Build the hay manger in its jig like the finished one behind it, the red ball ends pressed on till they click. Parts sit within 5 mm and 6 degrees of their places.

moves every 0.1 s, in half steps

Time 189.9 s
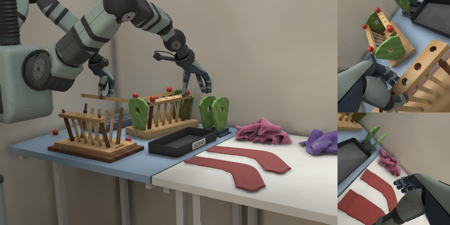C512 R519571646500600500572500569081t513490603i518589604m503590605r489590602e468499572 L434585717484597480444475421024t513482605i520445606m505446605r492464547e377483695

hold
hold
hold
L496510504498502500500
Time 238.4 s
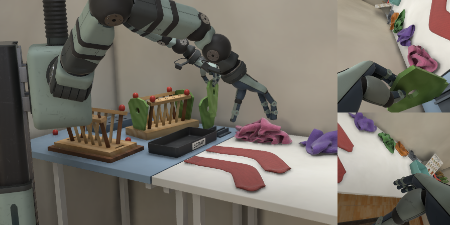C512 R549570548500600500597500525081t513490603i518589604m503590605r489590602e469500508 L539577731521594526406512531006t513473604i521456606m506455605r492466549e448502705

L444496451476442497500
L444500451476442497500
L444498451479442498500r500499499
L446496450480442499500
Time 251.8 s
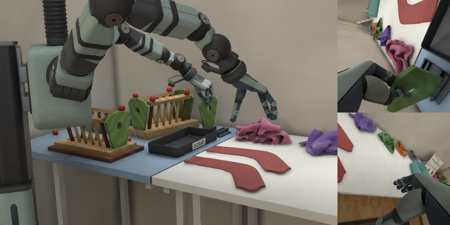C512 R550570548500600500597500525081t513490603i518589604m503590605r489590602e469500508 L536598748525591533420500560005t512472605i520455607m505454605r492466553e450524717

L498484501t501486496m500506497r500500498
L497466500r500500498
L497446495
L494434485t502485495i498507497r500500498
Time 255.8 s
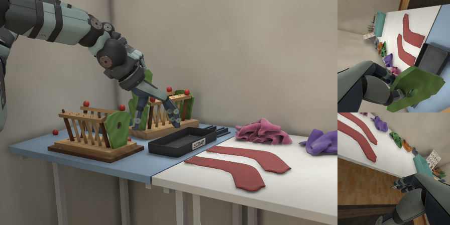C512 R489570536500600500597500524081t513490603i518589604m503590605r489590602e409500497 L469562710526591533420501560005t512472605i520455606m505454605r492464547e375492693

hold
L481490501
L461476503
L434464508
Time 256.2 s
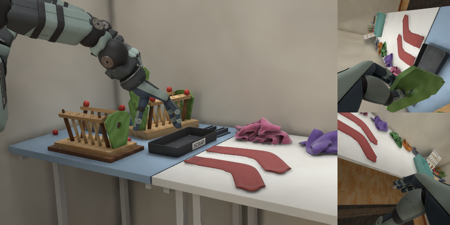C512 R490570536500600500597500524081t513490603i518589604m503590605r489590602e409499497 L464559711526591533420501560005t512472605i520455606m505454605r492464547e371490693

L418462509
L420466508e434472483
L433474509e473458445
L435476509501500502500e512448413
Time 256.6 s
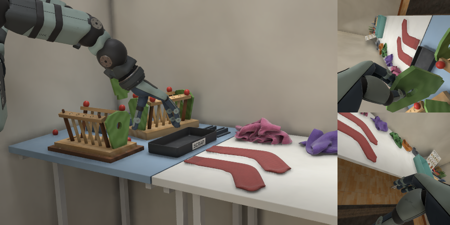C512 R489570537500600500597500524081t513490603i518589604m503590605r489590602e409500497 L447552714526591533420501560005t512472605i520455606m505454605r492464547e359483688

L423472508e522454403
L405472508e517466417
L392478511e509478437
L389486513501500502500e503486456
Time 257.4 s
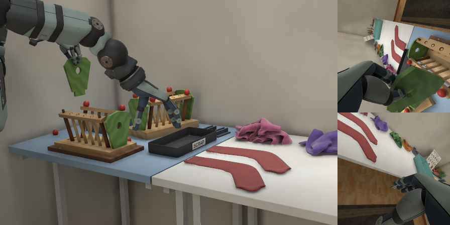C512 R489570536500600500597500524081t513490603i518589604m503590605r489590602e409500497 L408549718525591534420500559005t512472605i520455606m505454605r492464547e364475667

L429570511e508512536
L446582507e526522547
L463590504i499508497m500505497e527528555
L475592503e518532556
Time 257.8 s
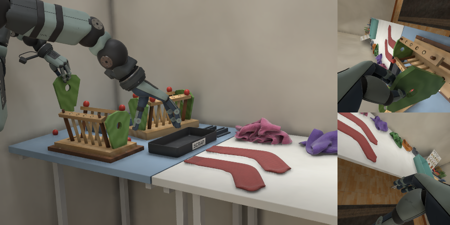C512 R489570536500600500597500524081t513490603i518589604m503590605r489590602e409499497 L396566720524591534419500559005t512472605i520455606m505454605r492464547e367479678

L484590502
L490588500
L494574499
L497554500
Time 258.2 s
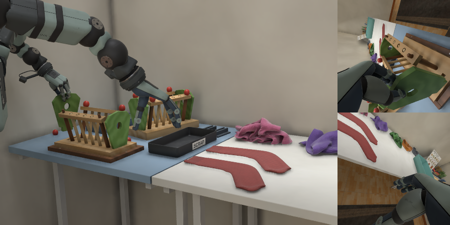C512 R489570537500600500597500524081t513490603i518589604m503590605r489590602e409500497 L394585720524591534419500559005t512472605i521456606m505453605r492464547e370487690

L499530498
hold
hold
hold
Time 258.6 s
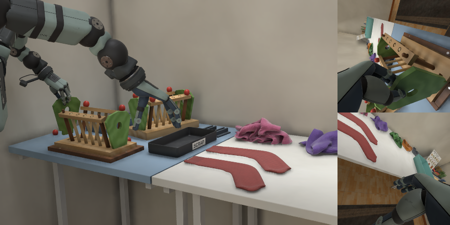C512 R489570536500600500597500524081t513490603i518589604m503590605r489590602e409500497 L394588720524591534419499559005t512472605i521456606m505453605r492464547e370490693

hold
hold
L508504497497494500500
L515508494494488499500
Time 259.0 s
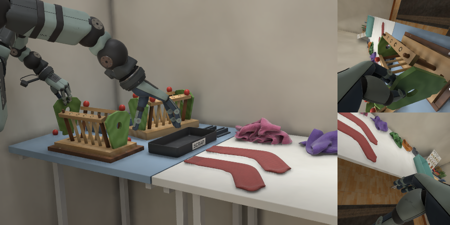C512 R489570537500600500597500524081t513490603i518589604m503590605r489590602e409500497 L395588720523591533417501556005t512472605i521456606m505453605r492464547e371490693

L517510493493486500500
L515510494493488500500
L509506496496492501500
L502502499
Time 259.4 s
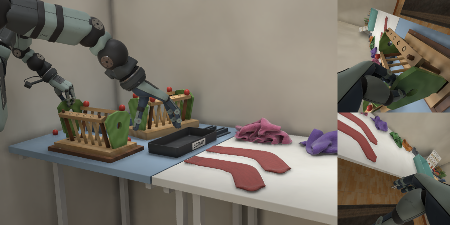C512 R489570536500600500597500524081t513490603i518589604m503590605r489590602e409500497 L398590719520593531413502550005t512472605i521456606m505453605r492464547e373490692

hold
hold
hold
L497504500
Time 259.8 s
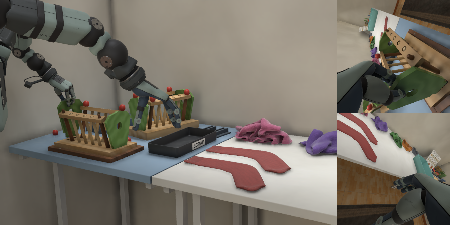C512 R489570536500600500597500524081t513490603i518589604m503590605r489590602e409500497 L398590719520593531413502550005t512472605i521456606m505453605r492464547e373490692

L497508500
L497510500
L500512500
L501508502
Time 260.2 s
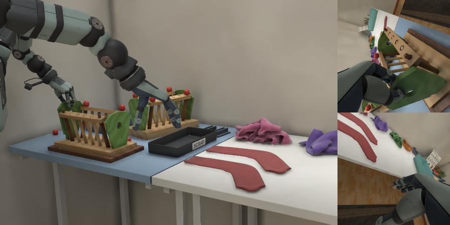C512 R489570536500600500597500524081t513490603i518589604m503590605r489590602e409500497 L398591719520593531413502550005t512472605i521456606m505454605r492464547e373491694

L497500500
Lt504485496m499506498
hold
L499502498
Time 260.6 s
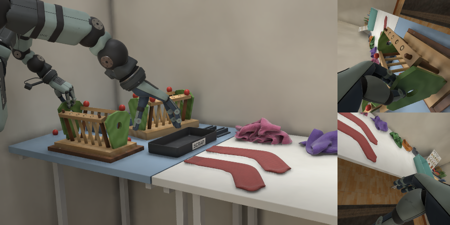C512 R489570536500600500597500524081t513490603i518589604m503590605r489590602e409500497 L398591719520593531413502550005t513472605i521455606m505454605r492464547e373491694

hold
hold
L497496500
L497492500
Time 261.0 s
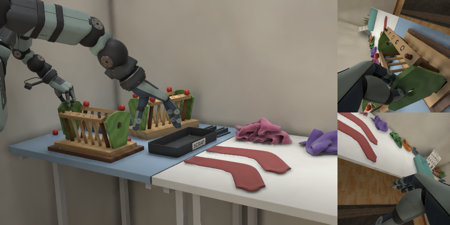C512 R489570536500600500597500524081t513490603i518589604m503590605r489590602e409500497 L398591719520593531413502550005t514472605i522455606m505454605r492464547e373491693

hold
hold
hold
L498500501503504498500
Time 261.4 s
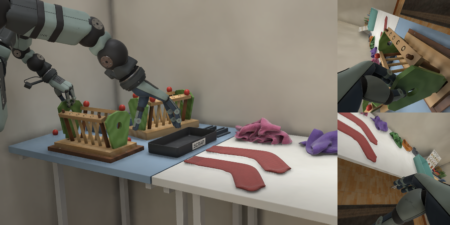C512 R489570536500600500597500524081t513490603i518589604m503590605r489590602e409500497 L398590719520593531414502550005t514472605i522455606m505454605r492464547e372490693

L498498501505508497500t501485495i497509497m500505497
L497498500503506498500
hold
hold
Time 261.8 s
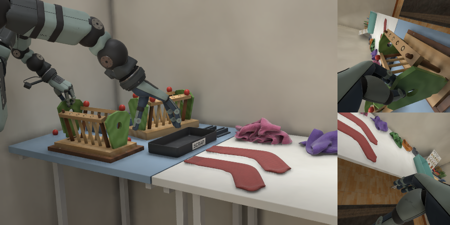C512 R489570536500600500597500524081t513490603i518589604m503590605r489590602e409500497 L398590719523592532415502553005t513472605i522455606m505453605r492464547e372490693

L499502498497498500500
L497502500494496499500
hold
hold
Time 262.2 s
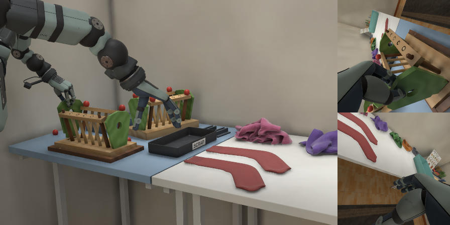C512 R489570536500600500597500524081t513490603i518589604m503590605r489590602e409500497 L398590719522593530414504552005t513472605i522455606m505453605r492464547e371491694

hold
hold
L499504498
L499506498
L499508498
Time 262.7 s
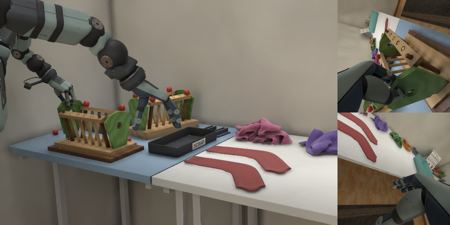C512 R489570536500600500597500524081t513490603i518589604m503590605r489590602e409500497 L398590719522593530414504552005t513472605i522455606m505453605r492464547e371491694

L499510498
L501508502498498501500
L502504506497496500500
L500506503500498497500
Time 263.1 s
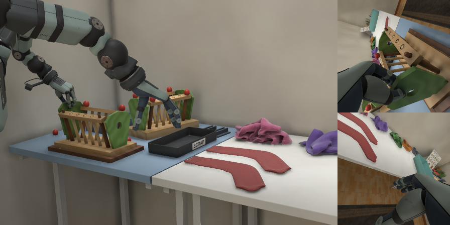C512 R489570536500600500597500524081t513490603i518589604m503590605r489590602e409500497 L399592720522593530414504550005t513472605i522455606m505453605r492464547e372492695

L497508495503500498500
L494510492505500497500
L493510493505500497500
L493510493505500497500
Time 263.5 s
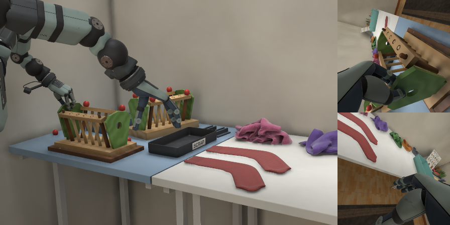C512 R489570536500600500597500524081t513490603i518589604m503590605r489590602e409500497 L398594719524591533414505550005t513472605i522455606m505453605r492464547e371493697

L493510493505500497500t503486495i496510496
L493510493505500497500
L495512493503500498500
L497512495503500498500
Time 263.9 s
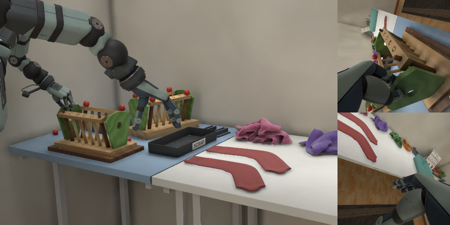C512 R489570536500600500597500524081t513490603i518589604m503590605r489590602e409500497 L397596718526590536414505550005t513473605i520456606m505454605r492464547e370494699

L495510496
hold
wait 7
L499500498t502491498i499505498m500503499
Lt500498500i500501500m500501500
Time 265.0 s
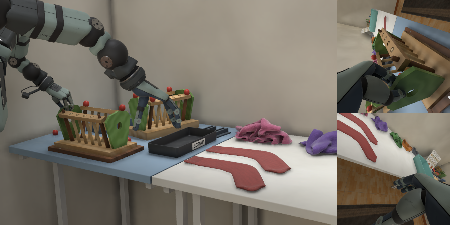C512 R489570536500600500597500524081t513490603i518589604m503590605r489590602e409500497 L397596718527589536414505551006t513473605i520456606m505454605r492464547e369495700

L499500498t500501500i500499500m500499500
L497496500
L497488500t500501499i499499499m500499499
L499476498m500498500
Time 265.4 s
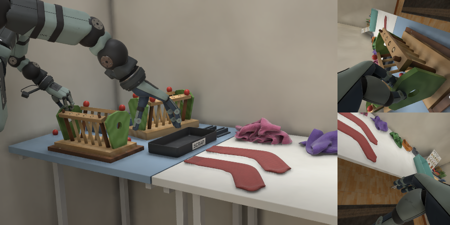C512 R489570537500600500597500524081t513490603i518589604m503590605r489590602e409500497 L397595718527589536414505550009t512476605i520456606m505453605r492464547e369494699

L499458498t500503499i501491500m500495500
L498446501499496498500t500506499i501485498m500492500r500501503
L493450510493478493500t500508499i500482497m500490500r500501504
L488464521484460487500t500509500i500486499m500488501r500501504
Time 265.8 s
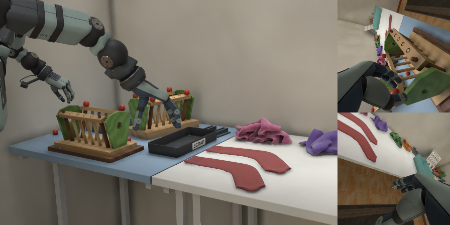C512 R489570536500600500597500524081t513490603i518589604m503590605r489590602e409500497 L396585718526590536411508544023t512480604i520444605m505445605r492465549e368487691

L484488526481450484500t500509500i500489500m500488500r500501505
L484508529480446482500t500510500i500491501m500488500r500501504
L483518532481444484500t500509500i500492500m500490500
L484520529481444484500t501506500m500494500r500500502
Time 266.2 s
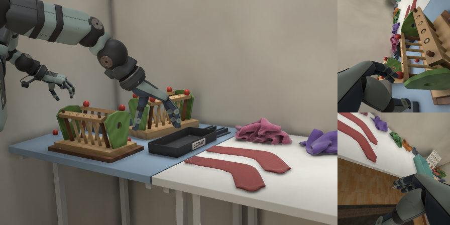C512 R489570536500600500597500524081t513490603i518589604m503590605r489590602e409500497 L393584725523592532403523504047t512491604i520431605m505431605r492466554e362488694

L484518526481444484500t501502500i500497500e512514514
L484516526482444486500e536516509
L485518528484442487500e534512503
L485518528484442487500e528506497
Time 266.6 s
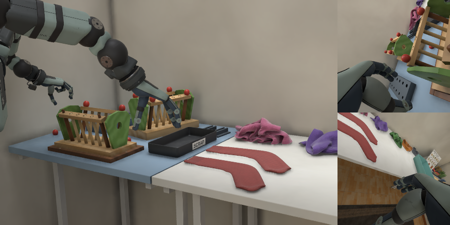C512 R489570536500600500597500524081t513490603i518589604m503590605r489590602e409500497 L390588731520594528414531459052t513493604i520428605m505428605r492466555e365492698

L483518527484442487500e539504489
L484518526484442487500
L485518528485442489500
L487516526485442489500
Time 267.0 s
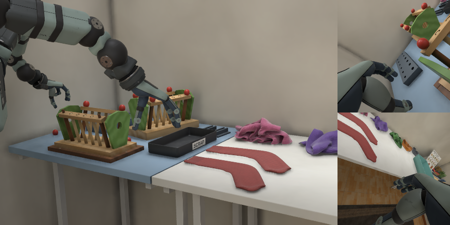C512 R489570537500600500597500524081t513490603i518589604m503590605r489590602e409500497 L387592737517596524443529423052t513493604i520428605m505428605r492466555e377494695

L489516525485444489500e598512438
L487516524486446490500e580510436
L484516526486444490500e569512439
L483516527486440490500e569524441
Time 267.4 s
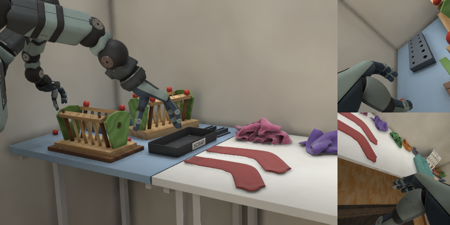C512 R490570536500600500597500524081t513490603i518589604m503590605r489590602e409500497 L384595742514597519481522404052t513493604i520428605m505428605r492466555e394498684

L484518529487438492500e564532449
L485518530487438495500e549532462
L485518530487438495500
L484520529488438494500
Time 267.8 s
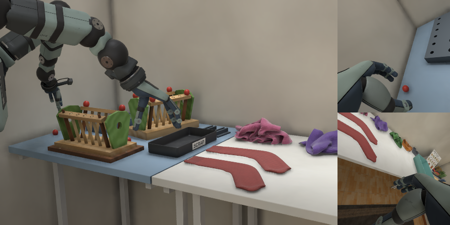C512 R490571536500600500597500524081t513490603i518589604m503590605r489590602e409500497 L381599749511598515527511404052t513493604i520428605m505428605r492466555e405505677

L481520528488438494500
L484518529489438495500
L484518529490438497500
L484520529490438497500
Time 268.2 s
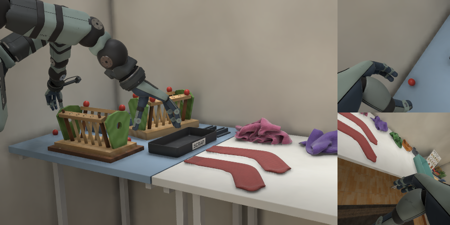C512 R489570536500600500597500524081t513490603i518589604m503590605r489590602e409500497 L378603755508599511568503426052t513493604i520428605m505428605r492466555e405509681

L484520529489438498500
L483520527490438500500
L483520527490440500500
L483518527492440499500
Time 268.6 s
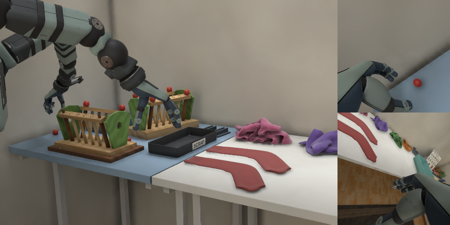C512 R489570536500600500597500524081t513490603i518589604m503590605r489590602e409500497 L375607761504600506594498465052t513493604i520428605m505428605r492466555e401515692

L483518527493438500500
L483520527492438503500
L484528526492442503500
L486536525494446502500
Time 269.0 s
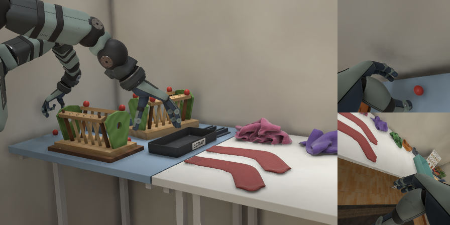C512 R489570536500600500597500524081t513490603i518589604m503590605r489590602e409500497 L371611767501600502599499510052t513493604i520428605m505428605r492466555e392525706

L490540517496462501500
L493542507500482500500
L497530500
L500510497500500500500
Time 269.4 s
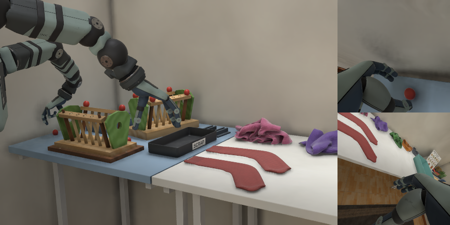C512 R489570537500600500597500524081t513490603i518589604m503590605r489590602e409500497 L370619770499600500596500529052t513493604i520428605m505428605r492466555e387536712

hold
hold
hold
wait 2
L500502497
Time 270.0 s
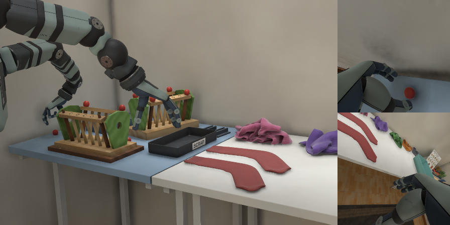C512 R489570537500600500597500524081t513490603i518589604m503590605r489590602e409500497 L370619770500600500596501528052t513493604i520428605m505428605r492466555e387537712

hold
L499500498
hold
hold
L497522492t500496500i500503500m500503500
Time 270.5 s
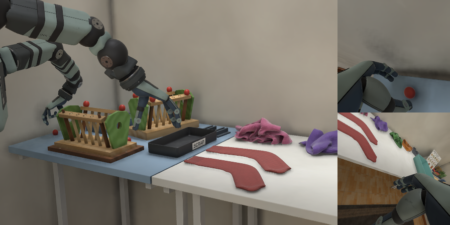C512 R489570537500600500597500524081t513490603i518589604m503590605r489590602e409500497 L370619770500600500596501528052t513493604i520428605m505428605r492466555e387537712

L494542487502500499500t500494500i500506500m500505500
L493548490t500494500
L497544495t500495500i500505500m500505500
L498528497t500496500i500505500m500505500
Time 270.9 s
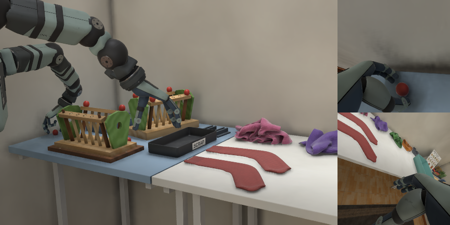C512 R489570537500600500597500524081t513490603i518589604m503590605r489590602e409500497 L369629768500600500596500528040t513487604i520435605m505434605r492466555e386542712

Lt500496500i500505500m500505500
Lt500496500i500505500m500505500
Li500504500m500505500
Lt499496500i500504500m500505500
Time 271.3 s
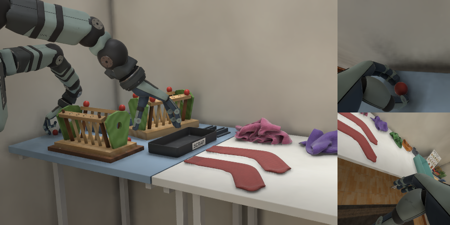C512 R489570537500600500597500524081t513490603i518589604m503590605r489590602e409500497 L369629768500600500596500528031t513483604i520440605m505439605r492466555e386543712

Li500504500m500505500
Lt500496500i500504500m500505500
Lt500496500i500504500m500505500
Lt500496500i500504500m500505500
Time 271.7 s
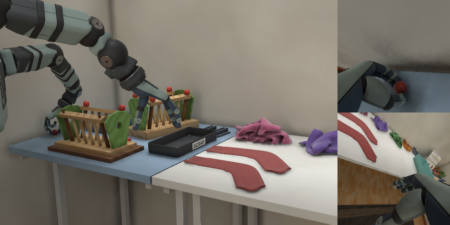C512 R489570537500600500597500524081t513490603i518589604m503590605r489590602e409500497 L369629768500600500596500528021t513479604i520445605m505446605r492466555e386543712

Lt500496500i500504500m500505500
Lt500501500i499500500m500505500
Lt500498500i499501500m500501500
Lt501493498i499503499m500501499r500500499
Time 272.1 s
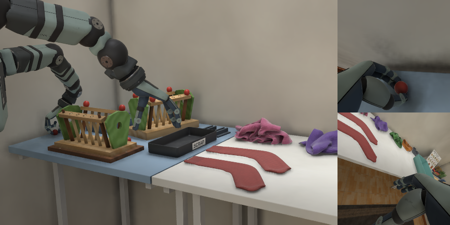C512 R489570537500600500597500524081t513490603i518589604m503590605r489590602e409500497 L369629768500600500596500528019t512479605i520446605m505449606r492466555e386543712

Lt501487497i500505499m500502498r500500497
Lm500503498
Lt501489497i499507498m500505498
Li499508498r500500498
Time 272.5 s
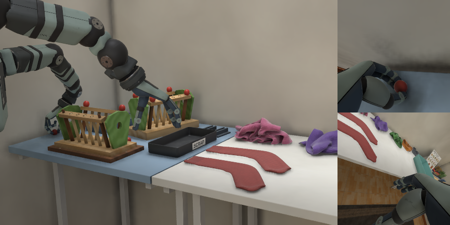C512 R489570537500600500597500524081t513490603i518589604m503590605r489590602e409500497 L369629768500600500596500528016t513476604i520445606m505449605r492466553e386543712

Lr500500498
Lr500500498
hold
Lr500500498
L499498498
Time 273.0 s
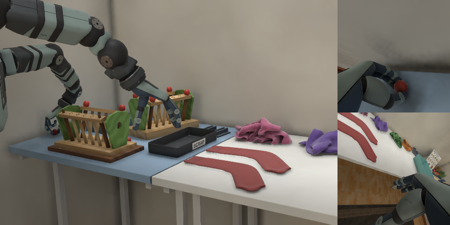C512 R489570537500600500597500524081t513490603i518589604m503590605r489590602e409500497 L369629768500600500596500528016t512476604i521446606m505450605r492466550e386543712

L501486492
L506470481500500497500i498507498r500499498
L512452462502500496500
L518440446505502497500
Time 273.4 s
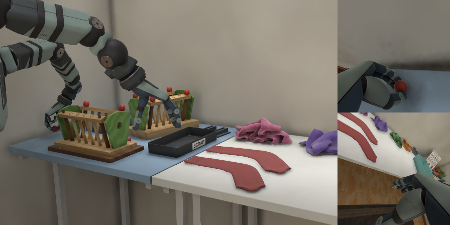C512 R489570537500600500597500524081t513490603i518589604m503590605r489590602e409500497 L371623764502600501596498528016t512476604i520446606m505450605r492465548e389533710

L518432436507502495500e527396449
L520428432507500495500r500499499e521400443
L521430429505500497500
L522432428505502497500
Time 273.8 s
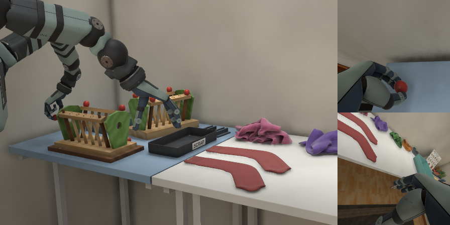C512 R489570536500600500597500524081t513490603i518589604m503590605r489590602e409500497 L376608750505600506596493527016t512476604i520446606m505450605r492464547e392512698

L523436425507500495500
L523440422507500495500
L524444419505502497500
L525448418505502494500
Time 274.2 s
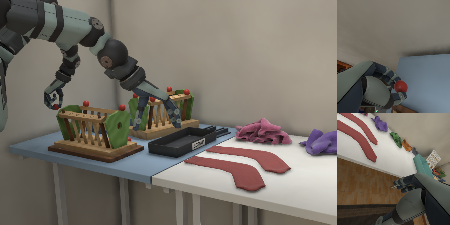C512 R489570536500600500597500524081t513490603i518589604m503590605r489590602e409500497 L381594733509599511596489525016t512476604i520446606m505450605r492464547e391494683

L527452417505500494500
L526454415507500495500
L527460414507502495500e474454418
L529466413505502494500e470460420
